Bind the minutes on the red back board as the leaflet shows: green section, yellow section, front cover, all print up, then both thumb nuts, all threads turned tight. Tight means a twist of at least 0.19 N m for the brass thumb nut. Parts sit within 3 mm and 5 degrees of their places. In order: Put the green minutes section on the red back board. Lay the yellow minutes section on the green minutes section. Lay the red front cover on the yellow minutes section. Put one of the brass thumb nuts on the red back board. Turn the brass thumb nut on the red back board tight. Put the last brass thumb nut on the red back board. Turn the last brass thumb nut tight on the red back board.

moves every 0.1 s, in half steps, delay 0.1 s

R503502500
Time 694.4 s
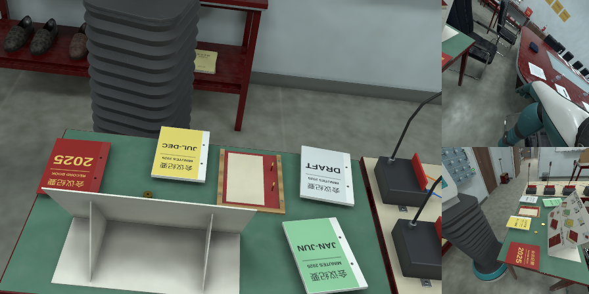C542 R340686533500600500472500404096t515488623i521606624m504606625r487607622l472604602e335597625

hold
Ri501500500r500489501l500498501
R502500499i502500500m501500500r500458494l502476507
Ri502500500m502500500r502437467l506446496
Rm502500500r503450448l507439468
Rl505462455
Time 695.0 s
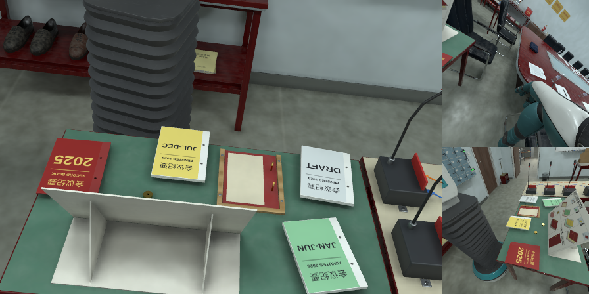C542 R340686533500600500472500404096t515488623i523605624m505606625r488550602l476562605e335596625

Rl501489465
Rl500500486
Rr500500495l501500495
Rl501501497 B496499500
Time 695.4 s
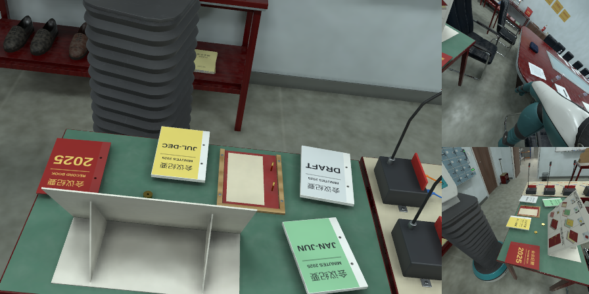C542 R340686533500600500472500404096t515488623i523606624m506606625r490540570l478538563e335596625

Rr500501497l500501497 B486497500
Rl500501499 B473494500
B461491500
B453489500
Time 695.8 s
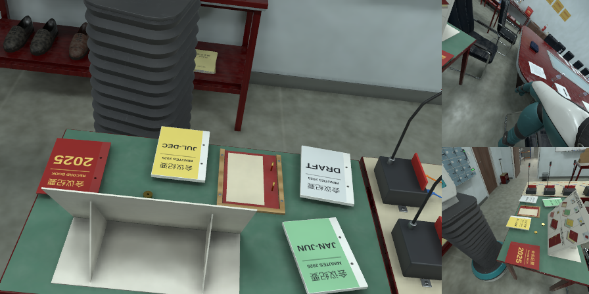C542 R340686540500600500472500404096t515488623i523606624m506606625r490540566l479539560e335597636

B449488500
B449488500
B454489500
B463491500
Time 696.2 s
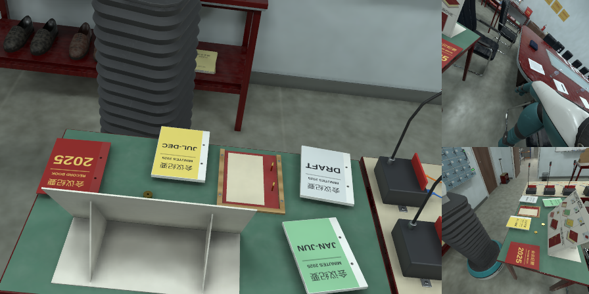C542 R341686562500600500472500404096t515488623i523606624m506606625r490540566l479539560e336596657

B474494500
B488497500
B499500503
B505503510
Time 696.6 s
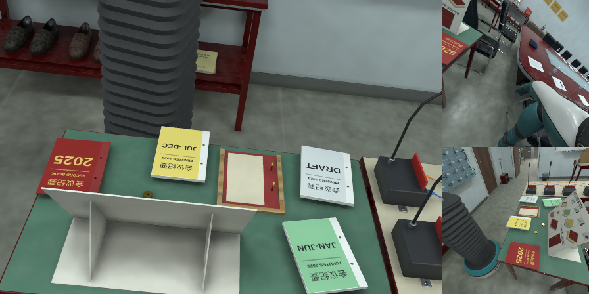C542 R342685572500600499472500404096t515488623i523606624m506606625r490540566l479539560e337596663

B508506518
B510508525
B512510532
B515512539
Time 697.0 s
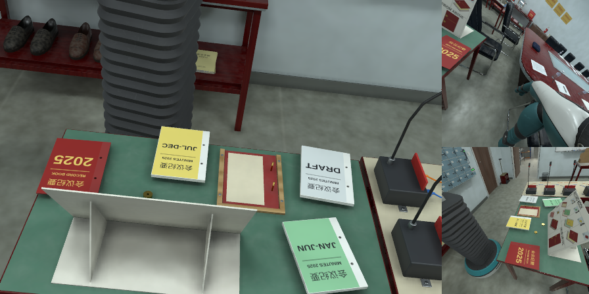C542 R349686561500600500477500403096t515488623i523606624m506606625r490540566l479539560e339596650

B518515547
B521517553
B523519559
B525521564
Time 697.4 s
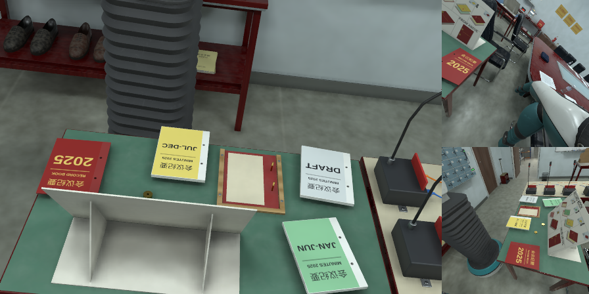C542 R368686537500600500491500400096t515488623i523606624m506606625r490540566l479539560e346596622

B526523569
B528524574
B529525577
B531527581
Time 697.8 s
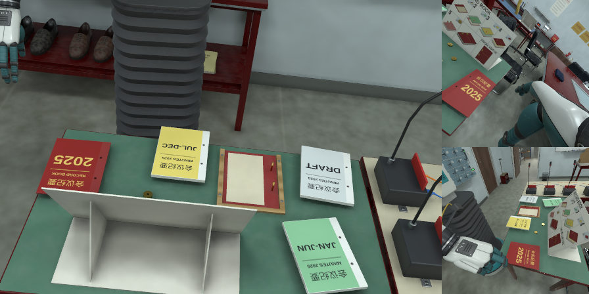C542 R401686507500600500512500401096t515488623i523606624m506606625r490540566l479539560e363596585

B531528583
B532528585
B532528587
B533529587
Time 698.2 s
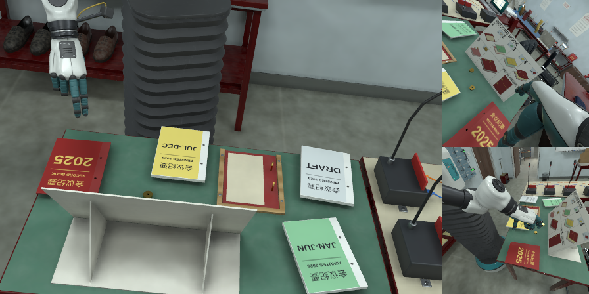C542 R448686482500600500536500407096t515488623i523606624m506606625r490540566l479539560e392596547

B532529586
B533529586
B531527583
B531526581
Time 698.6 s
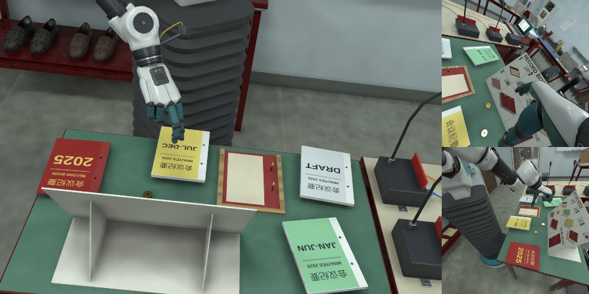C542 R501686468500600500558500419096t515488623i523606624m506606625r490540566l479539560e430596518

B529526578
B529525576
B527523570
B526522567
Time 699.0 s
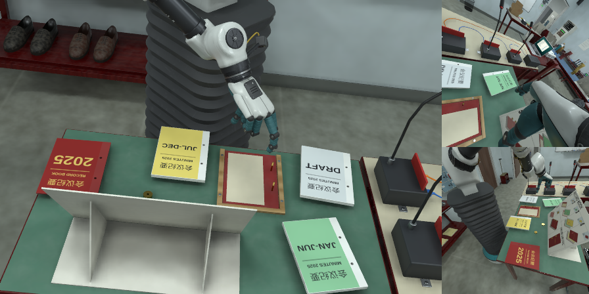C542 R550686468500600500575500434096t515488623i523606624m506606625r490540566l479539560e468596501

B523520561
B521517555
B518515548
B516513542
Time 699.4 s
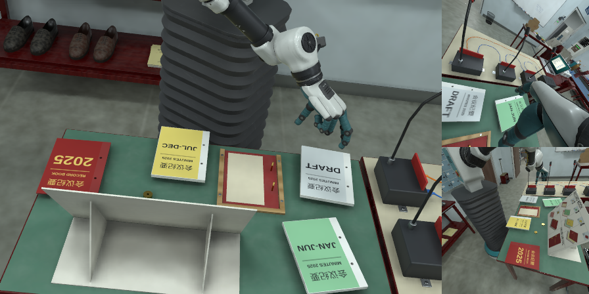C542 R587686475500600500585500448096t515488623i523606624m506606625r490540566l479539560e499596494

B514511535
B511509528
B508506519
B505504512
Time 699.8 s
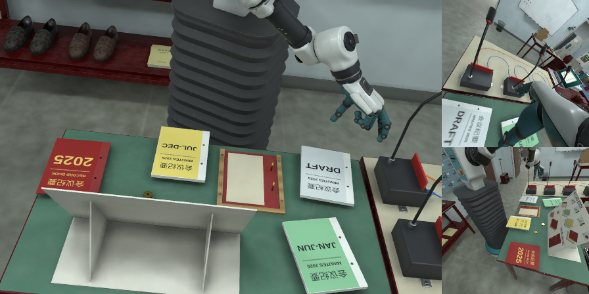C542 R607686482500600500590500456096t515488623i523606624m506606625r490540566l479539560e515596492

hold
hold
hold
hold
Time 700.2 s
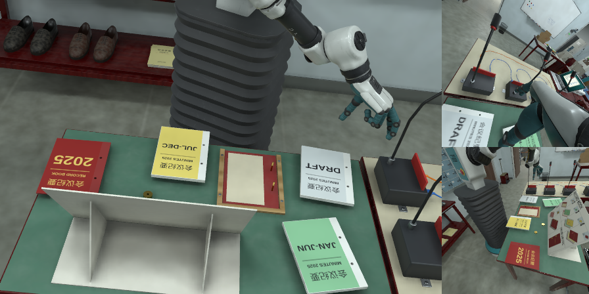C542 R609686483500600500590500457096t515488623i523606624m506606625r490540566l479539560e517596492

hold
hold
hold
R499500498497500500500
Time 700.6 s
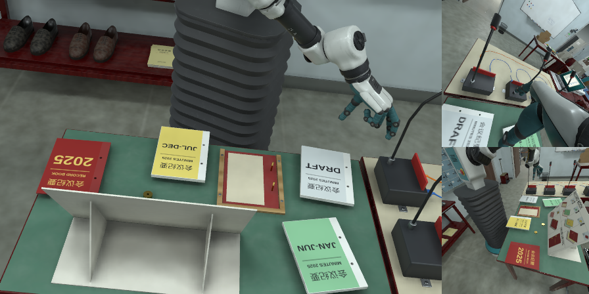C542 R609686483500600500590500457096t515488623i523606624m506606625r490540566l479539560e517596492

R498498491496498501500
R496496485493498501500
R495494478490498501500
R491494474488496502500
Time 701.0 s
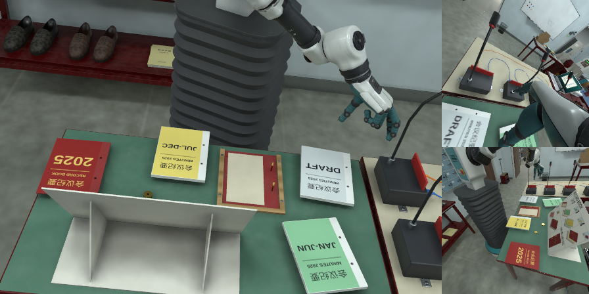C542 R608685479500600495591498458096t515488623i523606624m506606625r490540566l479539560e515598492

R487492466485496504500
R485490460483496504500
R481490456481496505500
R478490453480494507500
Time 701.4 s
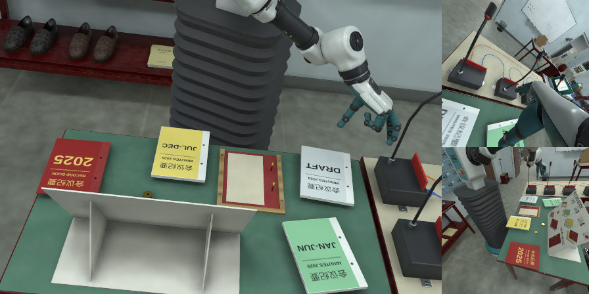C542 R605683471497599484592497461096t515488623i523606624m506606625r490540566l479539560e510602491

R473490449478494508500
R469492448478492511500
R465494446479492515500
R463494447479492518500
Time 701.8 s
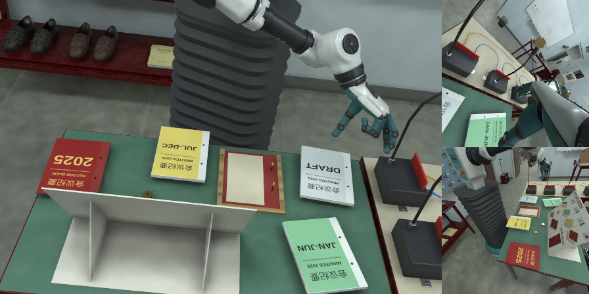C542 R598681459491595469594498467096t515488623i523606624m506606625r490540566l479539560e504609491

R459498451479492518500
R456502454481490521500
R454506455484488524500
R452510459485486526500
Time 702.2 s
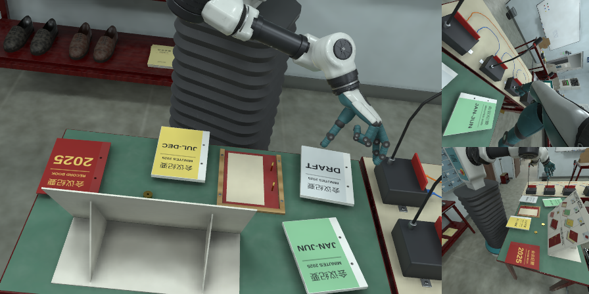C542 R589680448480588456596508473096t515488623i523606624m506606625r490540566l479539560e498618492

R453516466488486526500
R456522472490484529500
R458524478493480532500e492552509
R461526485497476531500e496572511
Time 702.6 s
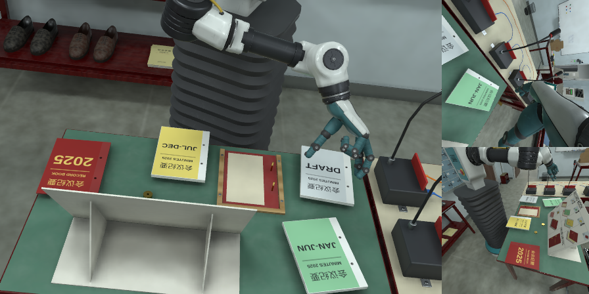C542 R579684441469579448595526484096t515488623i523606624m506606625r490540566l479539560e495631493

R468532493500474528500e500580513
R472532495502472530500
R476536499503470529500
R480538501506470526500
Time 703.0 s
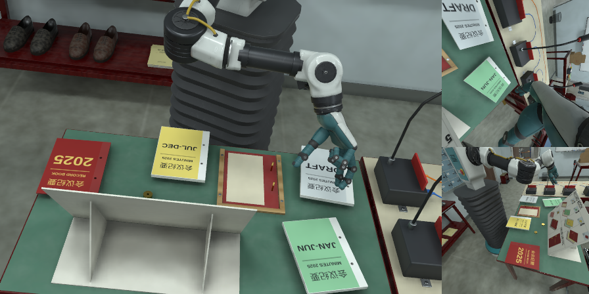C542 R573691440465574443589545503096t515488623i523606624m506606625r490540566l479539560e496647496

R482536500506470526500
R487540500509470526500
R492540499509472526500
R497540503511472525500
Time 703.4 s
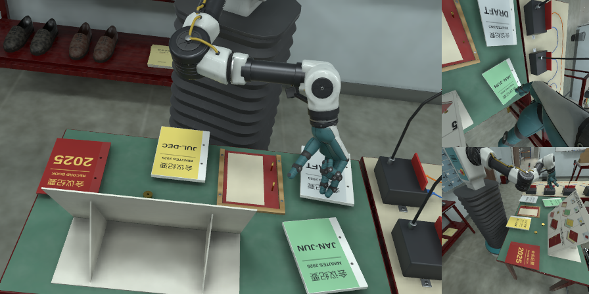C542 R570698439464571439577559523096t515488623i523606624m506606625r490540566l479539560e503660500

R502540509512472524500
R510540515514472522500
R517540523515470521500
R523534528517470520500
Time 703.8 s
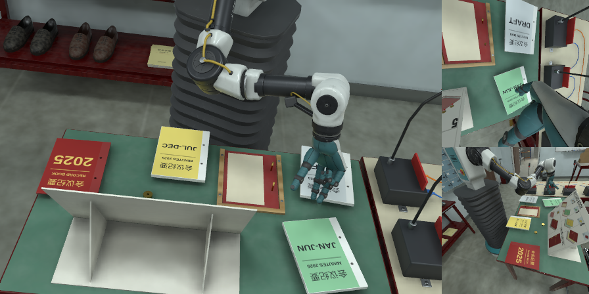C542 R571707441465571439560567544096t515488623i523606624m506606625r490540566l479539560e515672505

R526530531517470517500
R530526532517472514500
R530522532517472511500
R530516532516474510500
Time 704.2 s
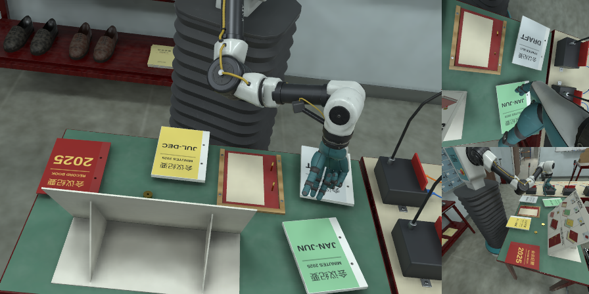C542 R577712448470576442542565563096t515488623i523606624m506606625r490540566l479539560e528679509

R529514531515476508500
R526510528514480507500
R522508523510484505500
R517504520508488504500
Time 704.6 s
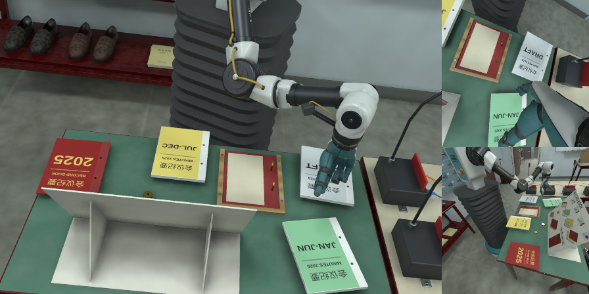C542 R583714453475580445528560575096t515488623i523606624m506606625r490540566l479539560e537680512

R510504515505492503500
R506502508
R504502505500498500500
hold
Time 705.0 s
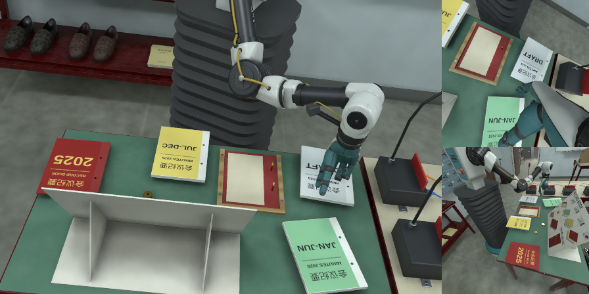C542 R585715455476581446524559577096t515488623i523606624m506606625r490540566l479539560e539681513

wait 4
R500500503
hold
hold
R500516503t500502501i500497501m500498500
R500534503t500512501i500485501m500488500
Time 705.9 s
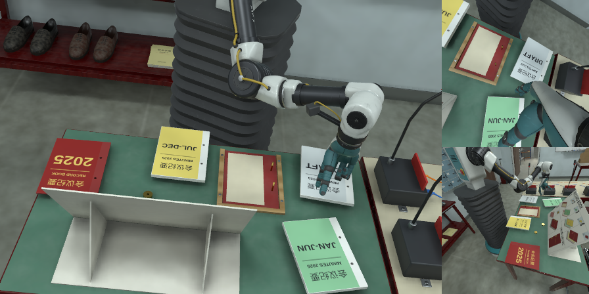C542 R584716455476581446524559577096t515488623i523605624m506606625r490540566l479539560e539681513

R501558504t500511501
R500570503t500513501i501489500m500488500
R501566504t500512500i501490500m500488500
R500548503t500512500i500489500m500488500
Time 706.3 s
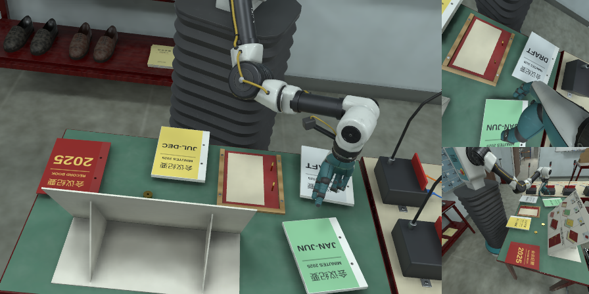C542 R584728455476581446524559577070t515504625i524588626m506590625r490540566l479539560e540684517

R500524503t500511500i500489500m500488500
Rt500511500i500488500m500488500
Rt500510500i500495500m500489500
R501500502t500508500i500494500m500495500
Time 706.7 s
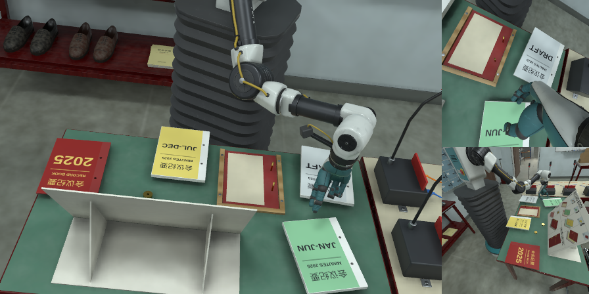C542 R584731455476581446524559577041t515518625i524574626m506575625r490540566l479539560e540685518

Rt500503500m500496500
Rt500499500i500498500m500499500
Rt500508499i499495499m500494499r500500498l500500499
Rt500502500i500500499m500499500r500500499
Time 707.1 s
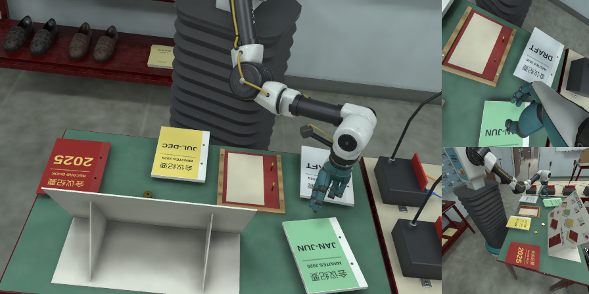C542 R585731455476581446524559577034t515522625i524570625m506571625r490541566l479539560e540685518

Ri500501500
Rr500500501
Rm500501500
R500504503
R500512503
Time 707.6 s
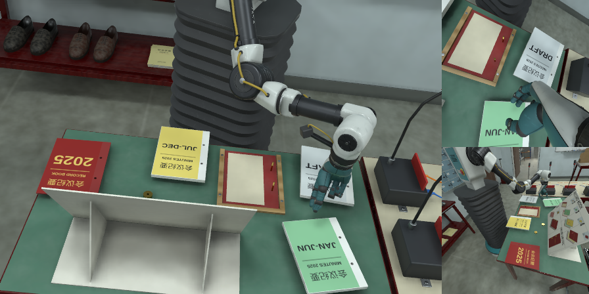C542 R585732455476581446524559577033t515523625i524571625m506571625r490540566l479539559e540685518

R500526506
R499540508500498500500
R499548508
R501552507
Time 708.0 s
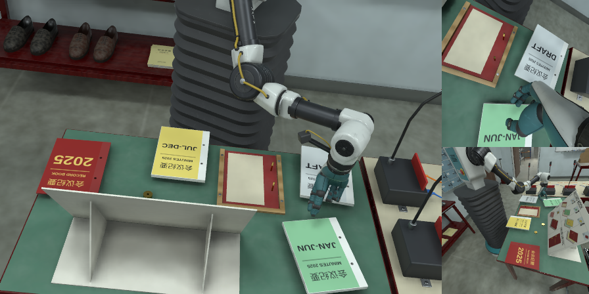C542 R584739456477581446524559577033t515523625i524571625m506571625r490540566l479539559e541686520

R501548504
R500538500
R499526493
R498514486
